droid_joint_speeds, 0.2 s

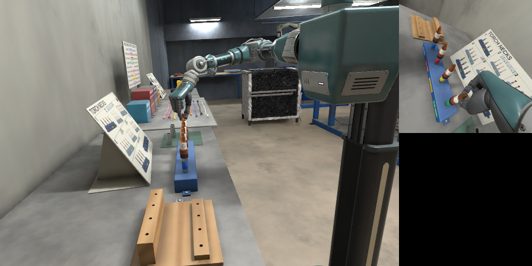R joints 106 85 -114 112 -79 45 159, 471 -301 964, 2 1 -100, 75 66 2, 1, tips 16 35 124, 16 58 126, 7 45 64, -10 42 57, -22 41 52. Torso joints 702. Base. Camera 471 667 1180, -6 -96 -29, -100 8 -5

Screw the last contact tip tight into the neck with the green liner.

[0.01, 0.01, 0.01, 0.02, 0.00, 0.02, 0.04, 1.00, 0.000, 0.000, 0.000, 0.000, 0.000, 0.000, 0.000, 0.000, 0.000, 0.000, 0.000, 0.000, 0.000, 0.000, 0.000, 0.000, 0.000, 0.000, 0.00]
